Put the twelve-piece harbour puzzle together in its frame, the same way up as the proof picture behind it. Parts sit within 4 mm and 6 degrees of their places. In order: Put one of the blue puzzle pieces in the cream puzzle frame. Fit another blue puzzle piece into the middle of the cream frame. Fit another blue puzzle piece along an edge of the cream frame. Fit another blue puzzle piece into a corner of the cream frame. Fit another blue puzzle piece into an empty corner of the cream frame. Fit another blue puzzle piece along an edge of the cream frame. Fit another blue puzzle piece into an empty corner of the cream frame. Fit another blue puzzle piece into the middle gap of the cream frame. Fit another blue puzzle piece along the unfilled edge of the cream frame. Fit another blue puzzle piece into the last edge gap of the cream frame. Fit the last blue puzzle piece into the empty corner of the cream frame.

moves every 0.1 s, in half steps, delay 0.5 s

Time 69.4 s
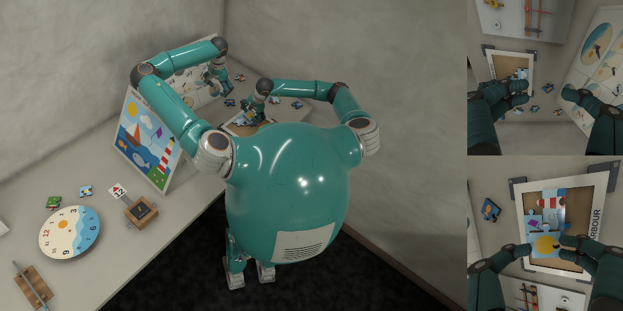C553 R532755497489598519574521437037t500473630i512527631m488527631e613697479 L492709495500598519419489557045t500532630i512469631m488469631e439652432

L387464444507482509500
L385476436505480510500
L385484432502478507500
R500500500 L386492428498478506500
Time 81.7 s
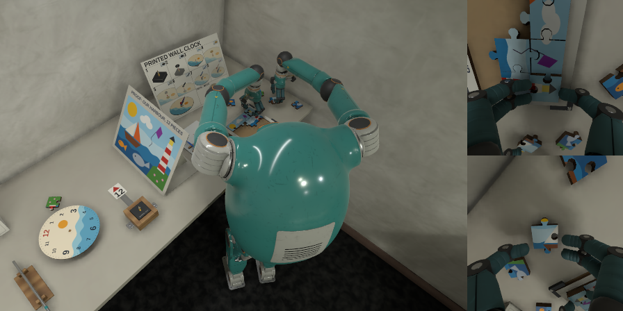C553 R574763543500600500522500402045t500469630i512531631m488531631e613693480 L540765519501600499425502566037t500528630i512473631m488473631e499691458

R502514501498500499500 L499500497
R502526501496502500500 L500500496
R500528500 L499504497
R500520500498500499500t500502500i500496500m500496500 L500506500
R502512501i500495500m500495500 L499506502
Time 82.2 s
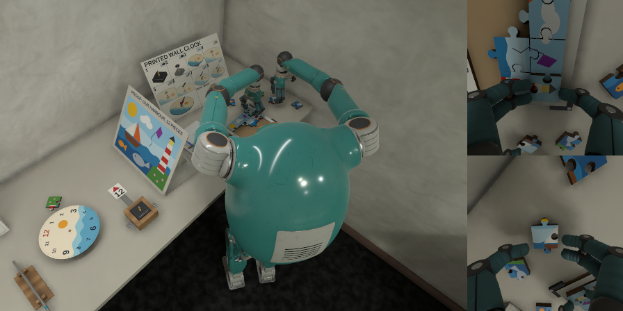C553 R574763543500600500522500402045t500469630i512531631m488531631e613693481 L540765519501600499425502566037t500528630i512473631m488473631e499691458

R500506500t500506500i500495500m500495500 Lt500495498i500504499m500504499
R500502500t500501500i500499500m500499500 Lt500498500i500501500m500501500
Rt500503499i500499499m500499499 L502498501t500501500i500499500m500499500
R500500500t500503498i500498499m500498499 L502496501t500503500i500498500m500498500
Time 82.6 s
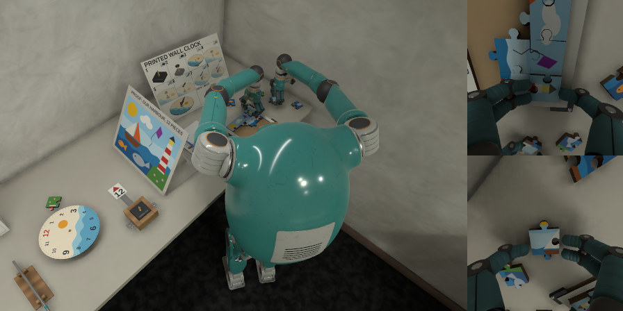C553 R574768543500600498521498402045t500469630i512531631m488531631e610695480 L539766518501600499425502566037t500528630i512473631m488473631e498691458

R500496500 L500494500t500504500i500496500m500496500
R500486500t500503499i500497499 L500486500
R498474499502498501500t500503499m500497499 L500478500
R494460493510492502500t500504499i500496499 L497468501500498500500
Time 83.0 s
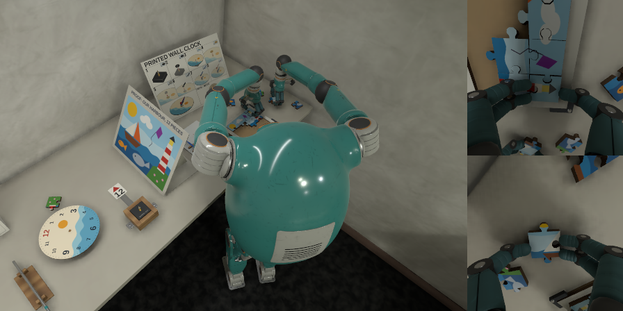C553 R574769543500600498521498402039t500471630i512527631m488527631e608695480 L539766518501600499425502566038t500528630i512473631m488473631e499692458

R489452483518486505500t500505499m500496499 L496462500500496500500e483474506
R489450479519482505500t500505498i500495499 L496458500e483470506
R488458480516484504500m500495499 L496466500500498500500
R491474490509490504500 L497480501
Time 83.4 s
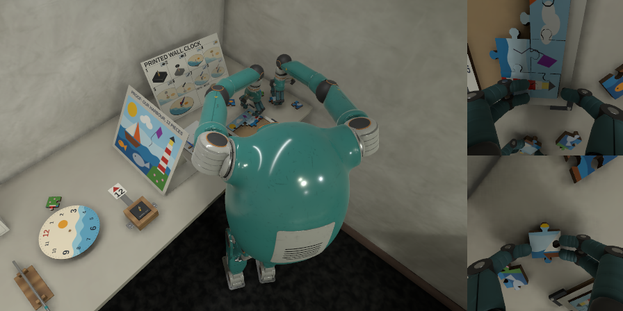C553 R574767543500600498522498402038t500472629i512527630m488527630e609695480 L540764519501600499425502566044t500531630i512470631m488470631e499691458

hold
hold
hold
hold
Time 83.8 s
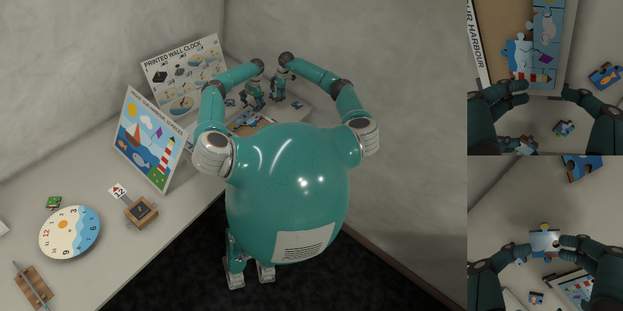C553 R572757540497599510532510406037t500472630i512527630m488527630e623693480 L539756519501600499423501564045t500532630i512469631m488469631e495686459

R481490476515476499500 L484456502503490499500
R464480450532452501500 L467410507505478498500
R453482433537438499500 L446388511510468497500
R445496425536430495500 L432396510510458497500
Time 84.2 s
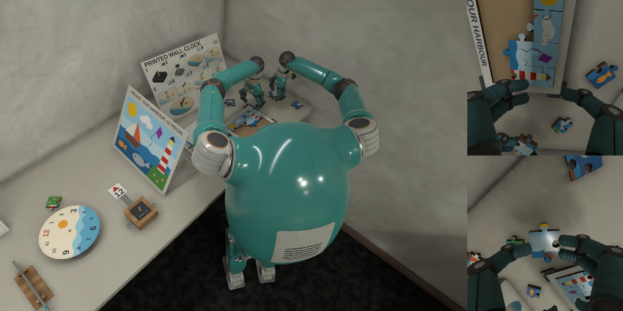C553 R571755540496599512534513407037t500472630i512526631m488526631e627692480 L539754519501600499423502564045t500532630i512469631m488469631e495685460

R440502423532426489500 L416402513510448495500e425444484
R440502423525424484500 L407406513510444495500e423446477
R439500425516424480500 L399414512513440494500e421454472
R441504426509426478500 L393428506511438494500e422464468
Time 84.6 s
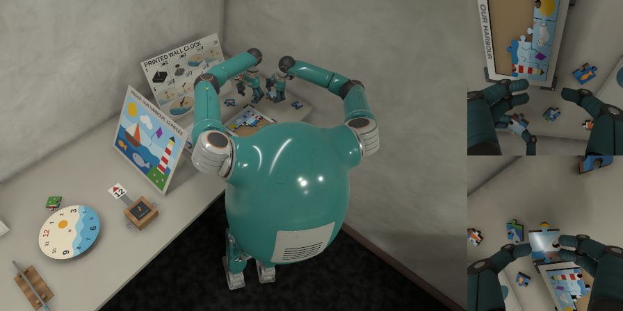C553 R566752533491596526554526420037t500472630i512526631m488526631e633692479 L534742520502600502417501555045t500532630i512469631m488469631e489680460

R437496429501426475500 L387428504514436492500
R438498427494426470500 L382436500514434492500
R437500429489424468500 L380446494512434490500
R439502431483424466500 L378452489512434490500
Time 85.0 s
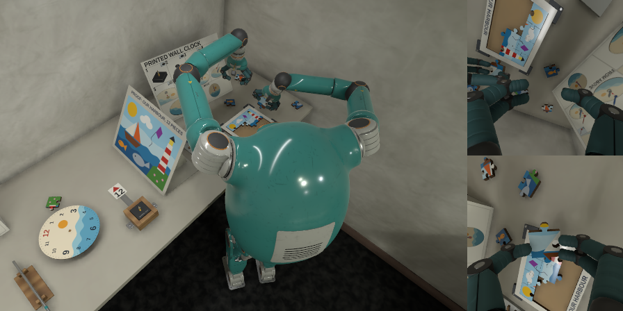C553 R552753515480591537592530476037t500472630i512526631m488526631e637692477 L512718523502599514401500513045t500532630i512469631m488469631e468666455

R442512435478428468500 L377456485512434490500e437478446
R448526441477436470500 L376460478512434492500e442478444
R461542457481450478500 L376466472510436491500e446484441
R475552471488466487500 L376472467511436489500e448490439
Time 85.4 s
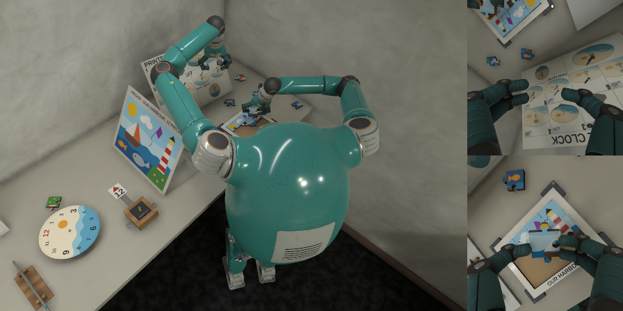C553 R539752499482596523595510530037t500472630i512526631m488526631e624687481 L487704523499597524407508465045t500532630i512469631m488469631e451660445

R487542484496482494500 L378474461511438489500e452490436
R496518494500492500500 L380478456510438491500
L381484448510440491500
L382488444508442490500
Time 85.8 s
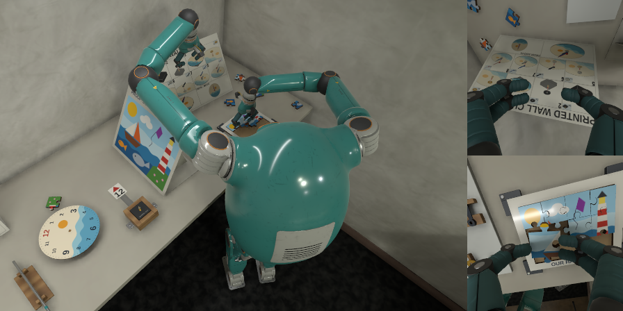C553 R529756487496600504574500567037t500472630i512526631m488526631e608686482 L463696519493595530431517430045t500532630i512469631m488469631e441656436

L383492438508442490500
L387496433508444490500
L391500428505446491500e478490434
L395504423505446491500
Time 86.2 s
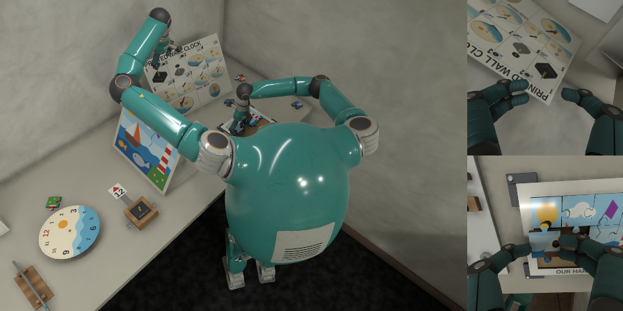C553 R527763484500600500565500576037t500472630i512526631m488526631e600690481 L436691510486593533472528408045t500532630i512469631m488469631e431654422

L399508418504448491500
L403516413502450490500
L406516410502452490500
L410520405502454490500
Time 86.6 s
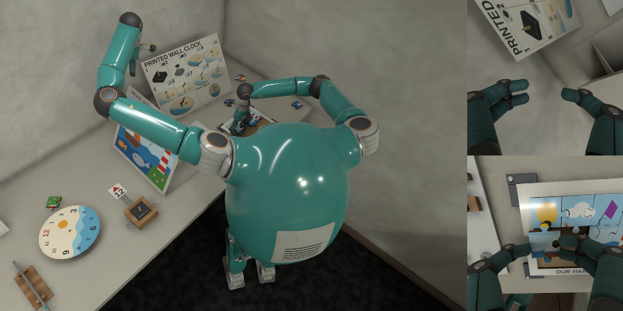C553 R527763484500600500565500576037t500472630i512526631m488526631e600690481 L411689496479593531515534407045t500532630i512469631m488469631e423654407

L416524401501456492500
L421530399499456491500
L426534397500458489500
L431540394498460489500
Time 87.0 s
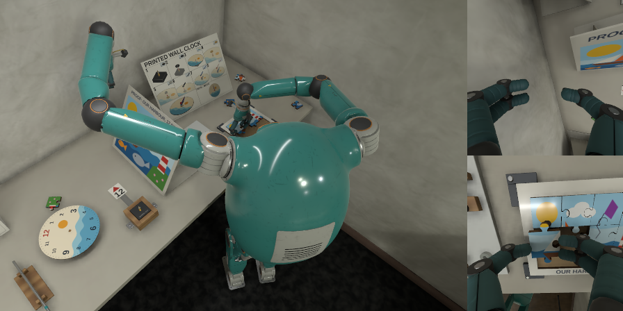C553 R527763484500600500565500576037t500472630i512526631m488526631e601690480 L386692474475594523555534424045t500532630i512469631m488469631e419652390

L437544392498462489500
L443550392498462489500
L447556392496464488500
L454562392497468486500
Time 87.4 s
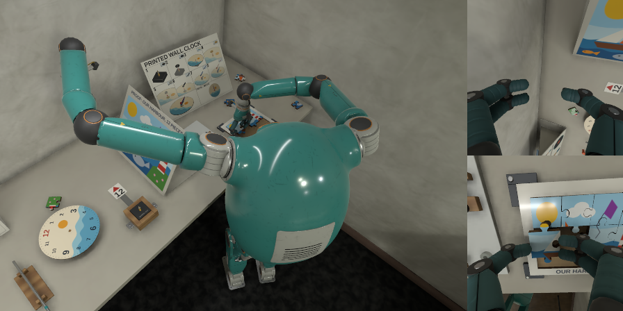C553 R527763484499600500565500576037t500472630i512526631m488526631e601689480 L371697455475595516577530444045t500532630i512469631m488469631e419651381

L459568394497470486500
L465574396497472486500
L472584401497474486500
L476592407497476486500
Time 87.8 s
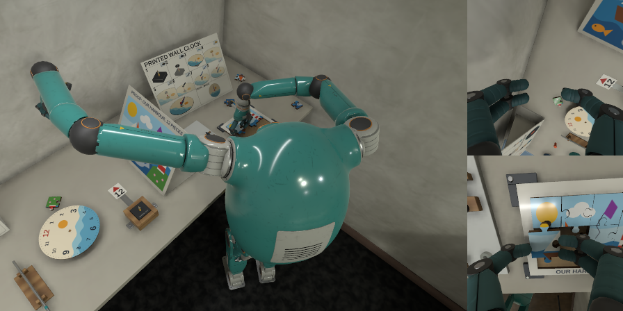C553 R527763484499600500565500576037t500472630i512526631m488526631e601690480 L357707431480598508592522468045t500532630i512469631m488469631e420650372

L480602417498480489500
L486610426498482489500
L490606443499486491500
L495598464500492496500
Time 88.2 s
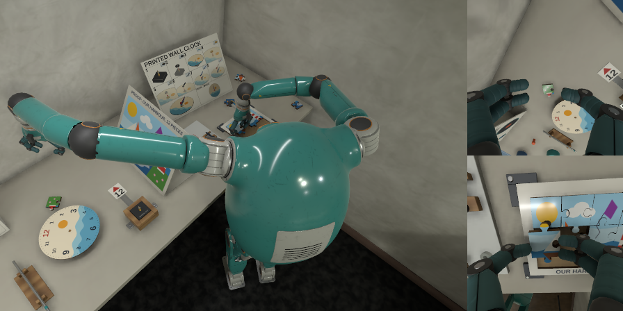C553 R527763484499600500565500576037t500472630i512526631m488526631e601690480 L349725405491600502599510491045t500532630i512469631m488469631e419653370

L498580478499496497500
L500558489
L500538496500498500500
L500524500
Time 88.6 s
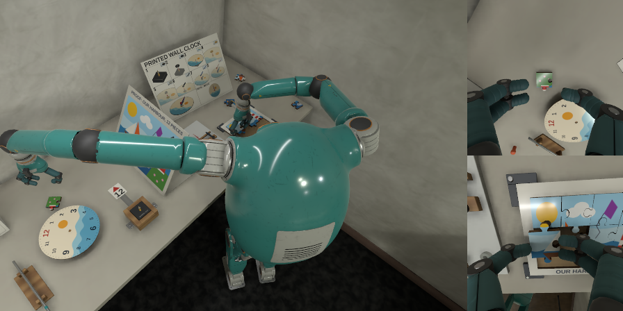C553 R527763484499600500565500576037t500472630i512526631m488526631e601690480 L346745390498600500600502504045t500532630i512469631m488469631e417662373

L499512502
hold
L500500500
hold
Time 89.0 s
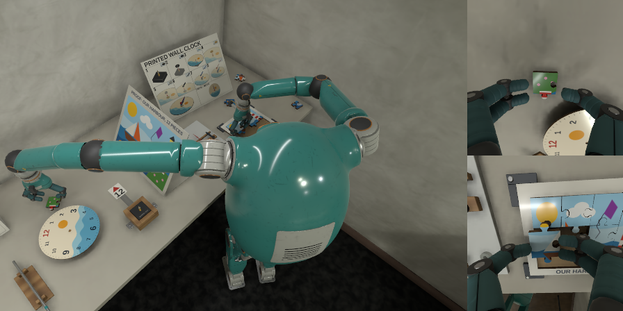C553 R527763484500600500565500576037t500472630i512526631m488526631e601689480 L345761386500600500600500507045t500532630i512469631m488469631e415679377

hold
R499502502500500496500
R503506503501502492500
R503508503501502492500
R502508501
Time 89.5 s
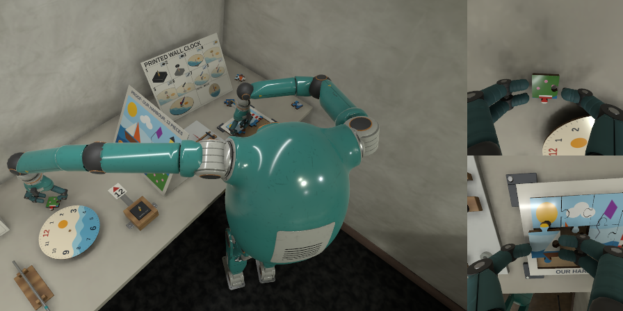C553 R527763484500600500565500576037t500472630i512526631m488526631e600689480 L345763386500600500600500507045t500532630i512469631m488469631e416681377

R503508499
R503508499
R500506500
R500504500
R500504500
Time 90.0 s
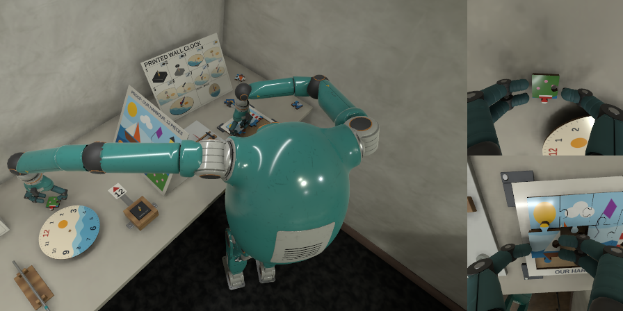C553 R527764484504600501566497575037t500472630i512526631m488526631e598690480 L345763386500600500600500507045t500532630i512469631m488469631e416681377

hold
hold
R499500502 L501510498499500502500
R501500503500498500500 L501518498499500504500
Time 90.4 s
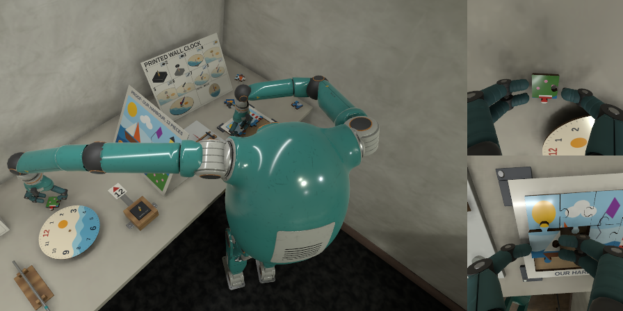C553 R527766484504600501566497575037t500472630i512526631m488526631e598690480 L345763386500600500600500507045t500532630i512469631m488469631e416681377

R499504502 L502520501e502506490
R500508500 L502516501t500498500i500505500m500505500
R498508499 L500510500
Rt500504499i500497499m500496499 Lt500495500i500505500m500505500
